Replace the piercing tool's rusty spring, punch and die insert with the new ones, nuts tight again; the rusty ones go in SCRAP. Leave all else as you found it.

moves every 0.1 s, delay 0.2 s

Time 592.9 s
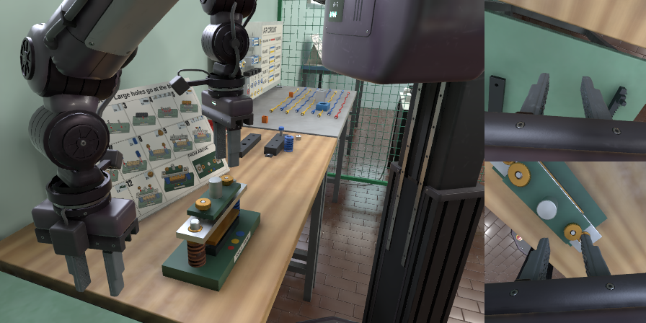C523 R494565402500600500445500584038e478454462 L454586338500600500599500484038e509473310

R501499501 L502498502
R502499502
hold
L502499501
hold
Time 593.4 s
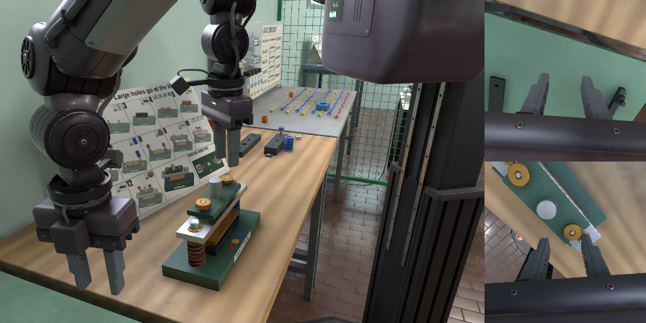C523 R494565402500600500445501584038e478454462 L454585339500600500599500484038e509472310

hold
R500509504501485501500
R499519508501472501500
R500523507500477500500
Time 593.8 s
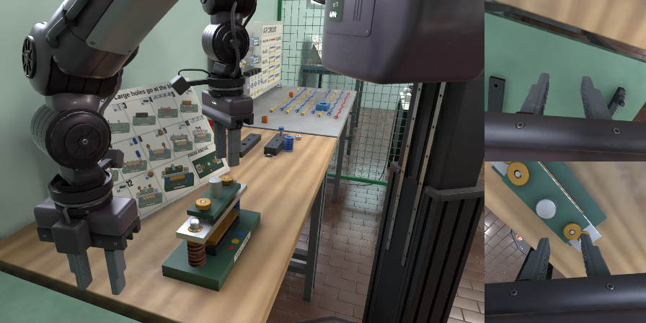C523 R494565402500600500445501584038e478454462 L454585339500600500599500484038e509472310

R500522504500487500500
R501518502500494500500e495519500
R501512501500499500482e495519504
R501506502500500500500e497513505
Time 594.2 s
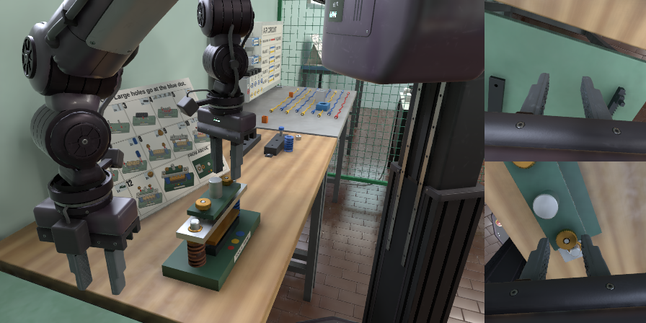C523 R493575404500600501422499562038e477459459 L454585339500600500599500484038e509472310

Re498508505
hold
hold
hold
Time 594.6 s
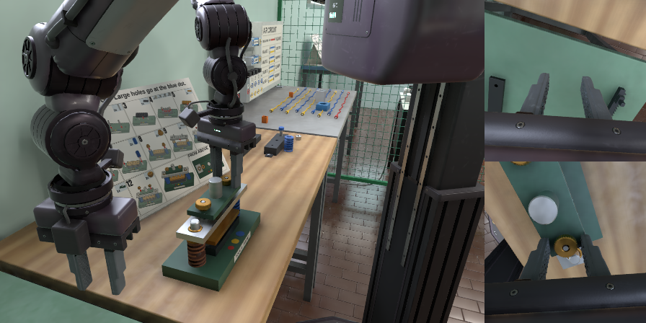C523 R493578405500600500421500561028e475465461 L454585339500600500599500484038e509472310

hold
hold
R501500500500477500490
R501500500500454500500
R501500500500447500500e503486492
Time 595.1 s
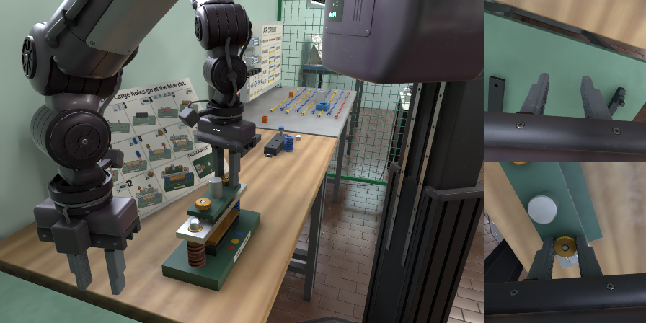C523 R493578405500600500413500549026e475464461 L454585339500600500599500484038e509472310

R501500500499446500500
R501500500499446500500e505485489
R502500500500446500500
R502500500500446500500
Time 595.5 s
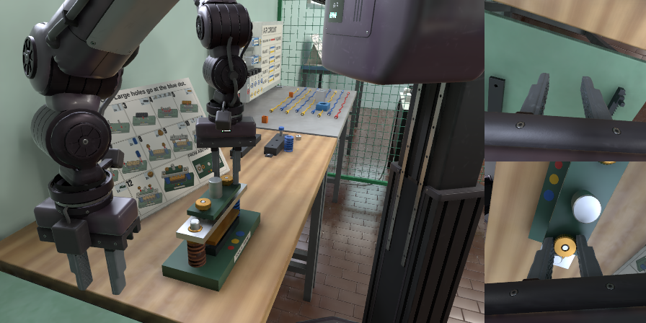C523 R493578405500600500402500479026e477460458 L454585339500600500599500484038e509472310

R502500500500446500500e502495495
R502500500500446500500e501499497
R502500500500446500500e499502501
R502500500500446500500
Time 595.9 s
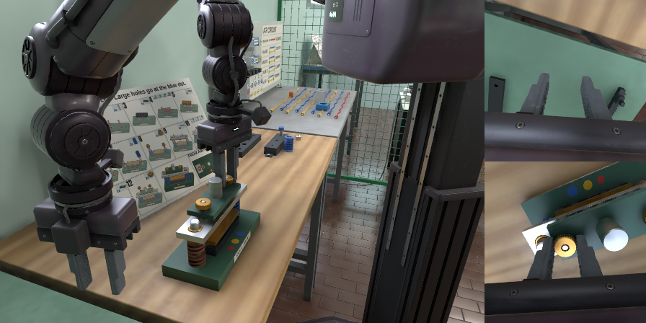C523 R493578405500600500459500409026e479454454 L454585339500600500599500484038e509472310

R502500500500446500500e499501501
R502500500500446500500
R502500500500446500500e499501500
R502500500500446500500e498505503
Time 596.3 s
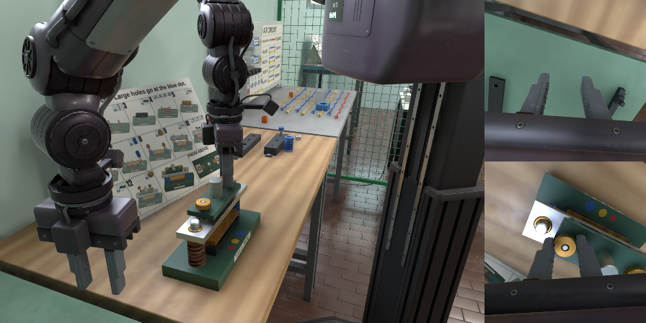C523 R493578405500600500529500404026e479454454 L454585339500600500599500484038e509472310

R502500500500446499500e499503502
R502500500500446499500e500500499
R502500500500446500500e500500498
R502500500500446500500e499501500
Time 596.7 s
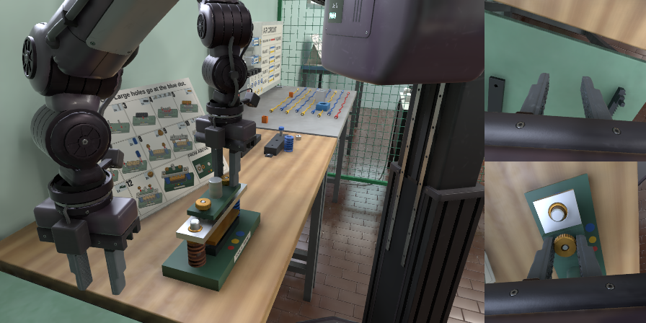C523 R493578405500600500590500457026e479454454 L454585339500600500599500484038e509473310

R501500500500446500500e500500499
R501500501500446499500e500501500
R501501500500446500500e500500499
R501501500500446500500e498503502
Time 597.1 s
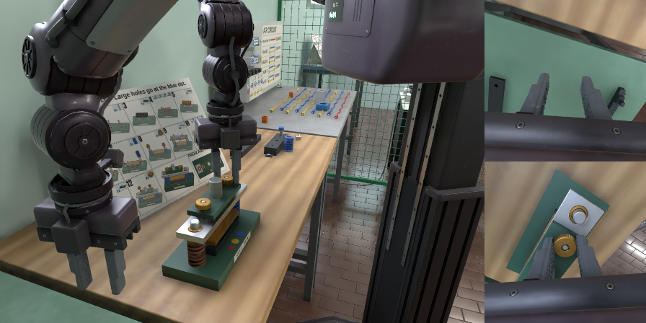C523 R493578405500600500592500538026e479453453 L454585339500600500599500484038e509472310

R501501500500446500500
R501501500500446500500
R501501500500450500514
R501500500500469500511
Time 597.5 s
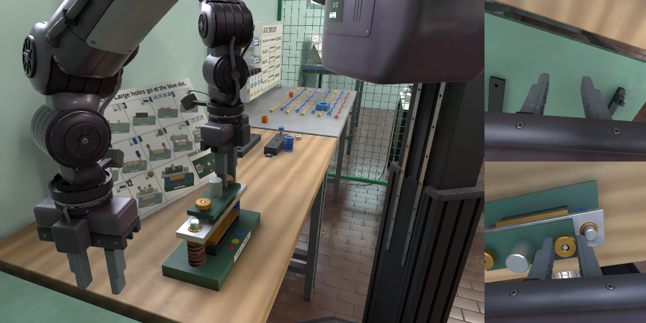C523 R493578405500600500524500597026e480451451 L454585339500600500599500484038e509472310

R501500500500493500500
R501500500500521500500
R501500500500544500500
R501500500500554500500
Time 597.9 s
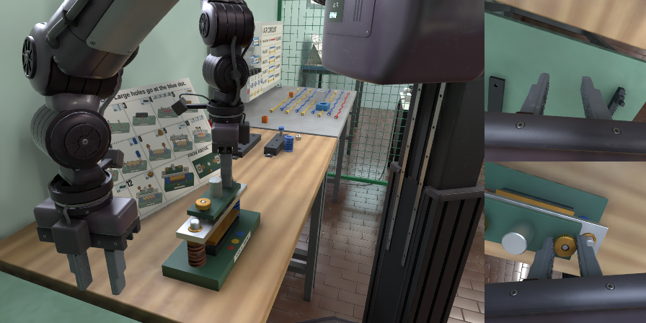C523 R493578405500600500503500600027e481449449 L454585339500600500599500484038e509472310

R501499501500554500500
R501499501500554500500
R501500501500554500500
R500500501500554500500
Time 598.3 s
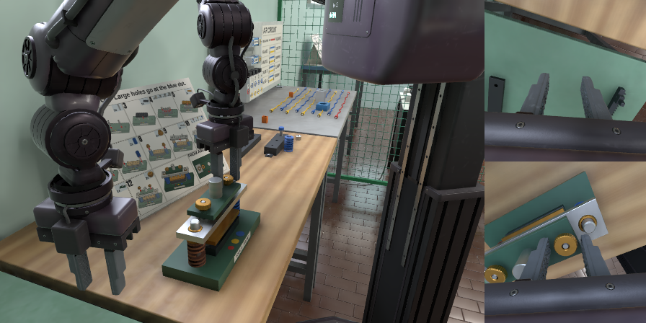C523 R493578404500600500574499568037e478456455 L454585339500600500599500484038e509472310

R500499501500554500500e497513508
R501499501500554500500
R501500500500553501500
R501500500500554501500
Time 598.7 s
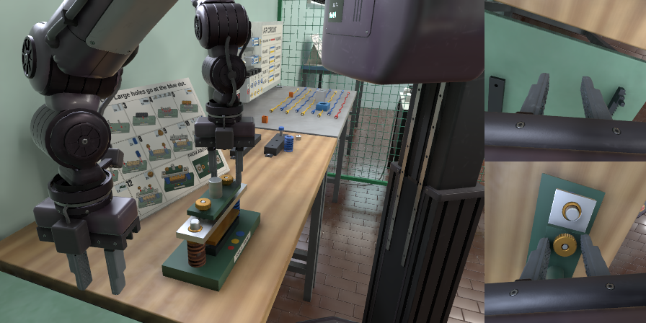C523 R493578404501600500600499491037e476462460 L454585339500600500599500484038e509472310

R501499501500554500500
R501499501500554500500e498513509
R501500501500554500500
R501500501500554500500
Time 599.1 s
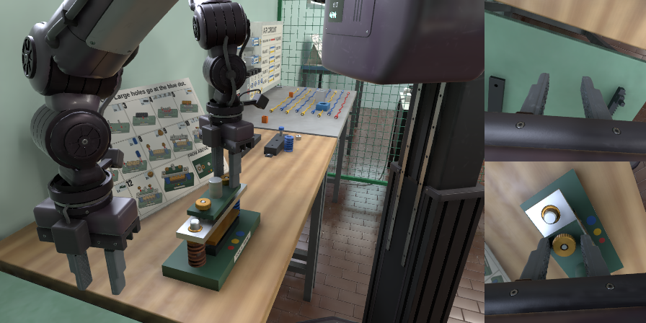C523 R493578404500600500561500420037e475469464 L454585339500600500599500484038e509472310

R502500500500554500500e500513504
R501500500500554500500
R501499501500553500500
R501499501500554500500e500510504
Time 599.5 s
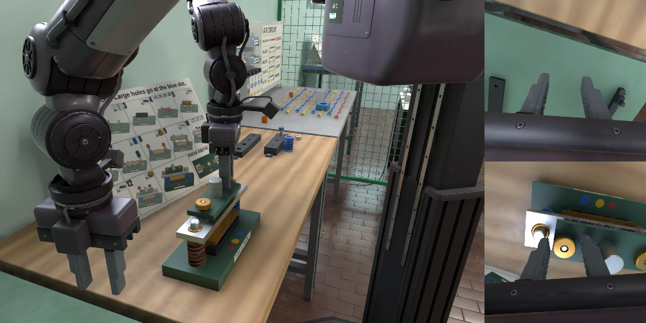C523 R493578404500600500482500402037e474475467 L454586339500600500599500484038e509473310

R501500501500554500500
R501500501500554500500e501509501
R501500500500554500500e500501498
R500499500500554500500
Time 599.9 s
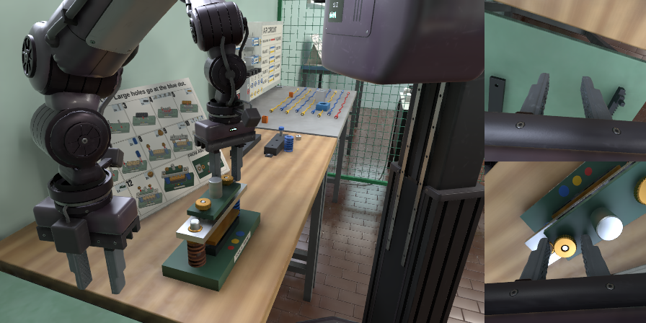C523 R493578404500600499410500456037e475481470 L454585339500600500599500484038e509472310

R501499500500554500500e500500498
R501500501500554500500e500496496
R501499501500550500483
R501499501500531500500
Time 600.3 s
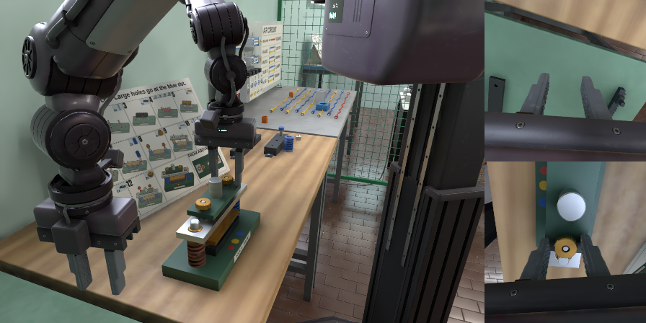C523 R493578404499600500404499527037e474481469 L454585339500600500599500484038e509473310

R501500501
R501500501500501500500
hold
hold
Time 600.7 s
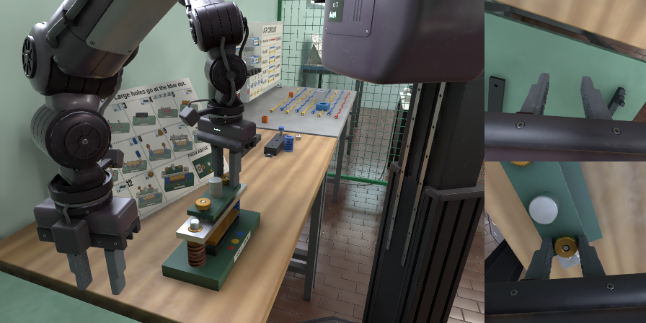C523 R493578404500600500421499561027e475482470 L454585339500600500599500484038e509472310

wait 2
R502500500500477500490e499493498
R502500500500454500500
R501500500500447500500
R501500500500446500500e500488494
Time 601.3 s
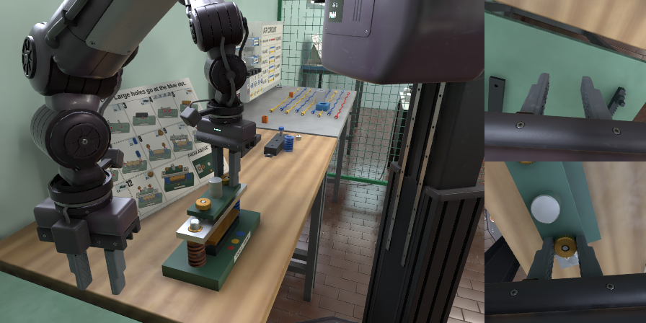C523 R493578404500600500408500540027e474479469 L454585339500600500599500484038e509472310

R501500500500446500500
R501500500500446500500
R501500500500446500500e500485494
R501500500500446500500
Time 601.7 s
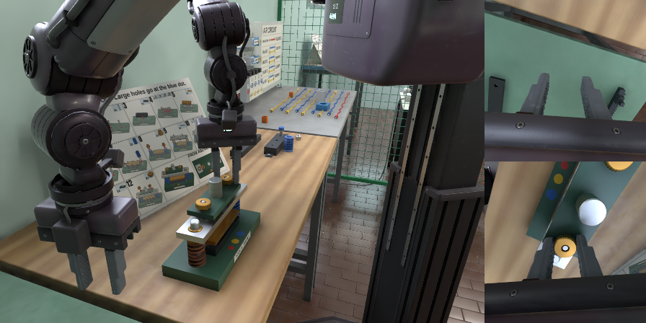C523 R493578404500600500405500469026e474475467 L454585339500600500599500484038e509473310

R501500500500446500500
R501500500500447500500 L501500500
R501500500500446500500e502487492
R501500500500446500500
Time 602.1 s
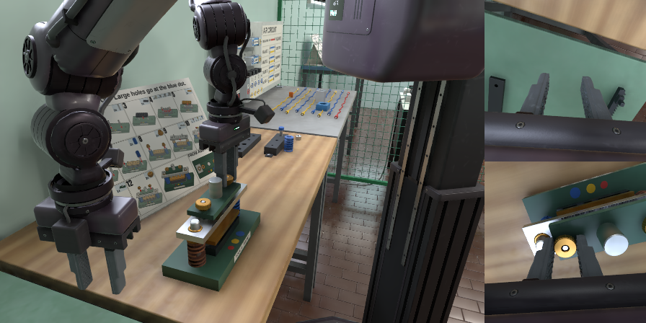C523 R493578405500600500459500409026e475469464 L454585339500600500599500484038e509472310

R501500500500446500500e503486490
R501500500500446500500
R501500499500446500500e504485488
R501500499500446500500
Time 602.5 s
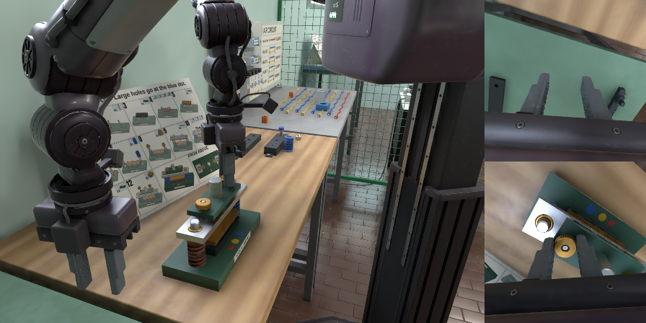C523 R493578405501600500540500408026e476463461 L454585339500600500599500484038e509472310

R501500499500446500500
R501500499499447500500e506485487
R501500499499446500500e505489489
R501500499500446500500e501497496
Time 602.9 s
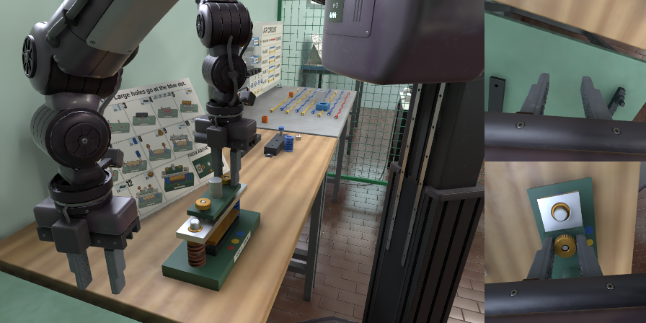C523 R493578405501600501595500467026e478456456 L454585339500600500599500484038e509472310

R501500499500446500500e501498496
R501500499499446500500e500501499
R502500499499446500500e498504503
R502500499499446500500e499503501
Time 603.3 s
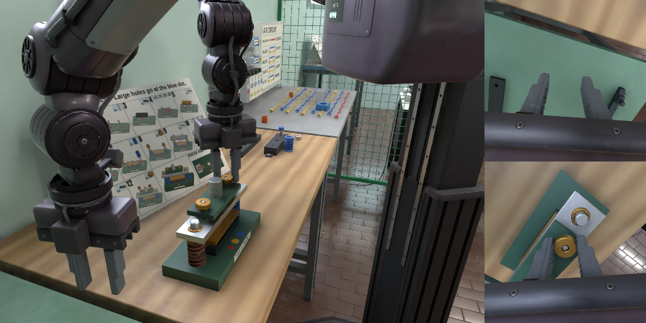C523 R493578405500600501588499547026e479453452 L454585339500600500599500484038e509472310

R502500499500446500500
R502500500500450500514
R502500500500469500510
R502500500500493500500
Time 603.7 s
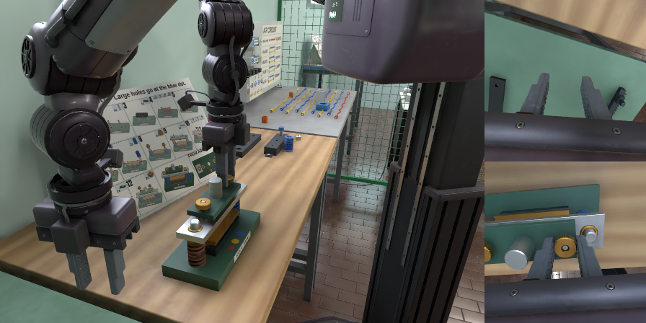C523 R493578405500600501515499599026e481450450 L454585339500600500599500484038e509472310

R502500500500521499500
R501499501500544500500
R500499501500553500500
R501500501500554500500
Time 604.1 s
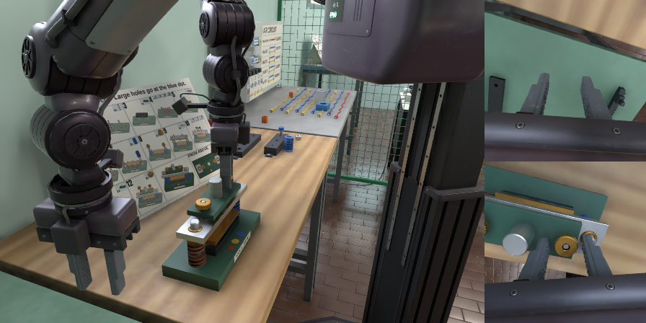C523 R493578404500600501520499598037e479453452 L454585339500600500599500484038e509472310

R501500501500554500500
R501499501500554501500e495513512
R501499501500554501500
R501500501500554500500
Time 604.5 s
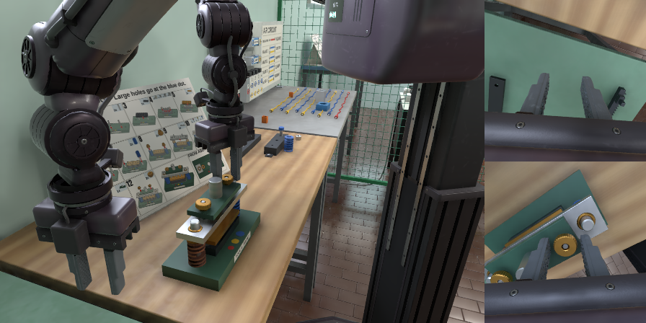C523 R493578404501600500580499559036e477458457 L454585339500600500599500484038e509472310

R501500500500554500500e496514510
R501500500500553500500
R501499501500554500500
R501499501500554501500e498513509
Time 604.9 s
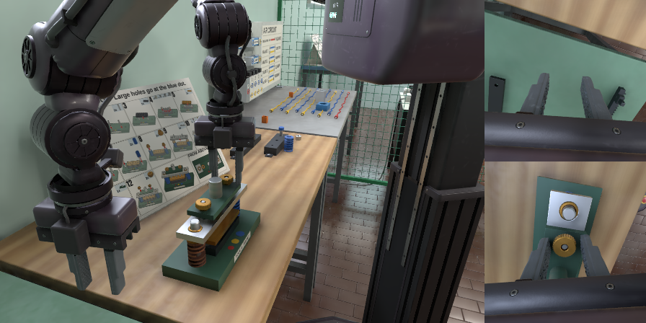C523 R493578404501600500598499480036e475464461 L454585339500600500599500484038e509472310

R501500501500554501500
R501500500500553500500
R500500500500554500500e499512506
R501500501500554500500
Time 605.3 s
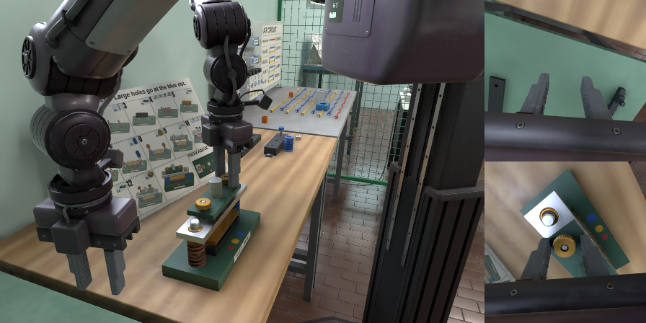C523 R493578404500600500543500410036e474472466 L454585339500600500599500484038e509472310

R501499501500554500500
R501499501500554500500
R501500500500554500500e500511503
R501500500500554500500
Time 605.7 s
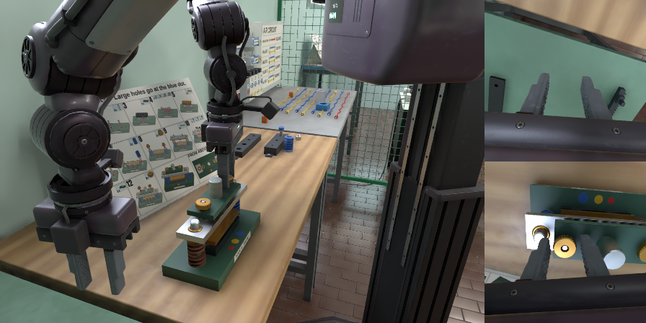C523 R493577404500600500462500408036e474478469 L454585339500600500599500484038e509472310

R501500501500553500500e500506503
R501500501500553500500e500499498
R501499501500554500500
R502499500500554500500e500501498
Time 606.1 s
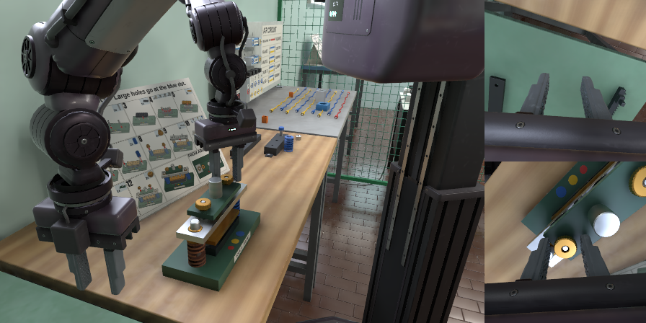C523 R493578404500600500410500456036e475481470 L454585339500600500599500484038e509472310

R501500501500554500500e500496496
R501499501500550500483
R501499501500531500500
R501500501500511500500
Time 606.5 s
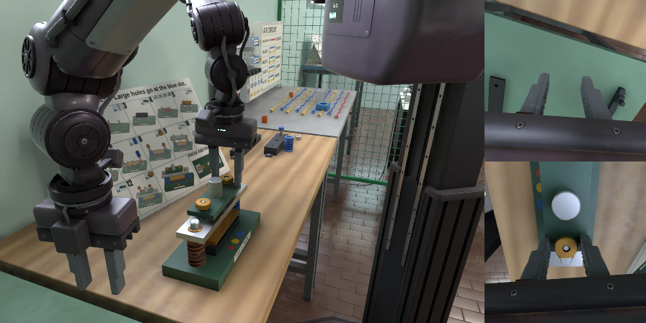C523 R493578404499600500407499536036e474480469 L454585339500600500599500484038e509472310

hold
hold
hold
hold
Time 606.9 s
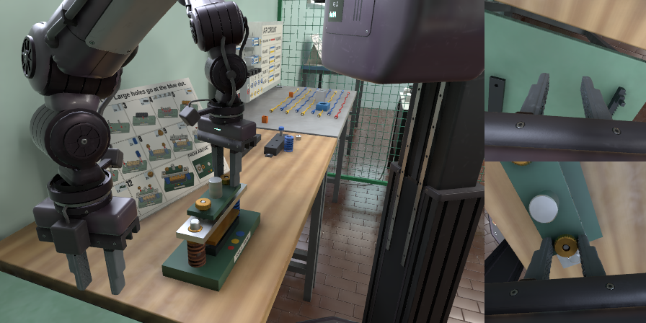C523 R493578405500600500421499561027e475482470 L454585339500600500599500484038e509472310

hold
R501499500500477500490
R501499500500454500500e499488496
R501499500500446500500
R501499500500446500500
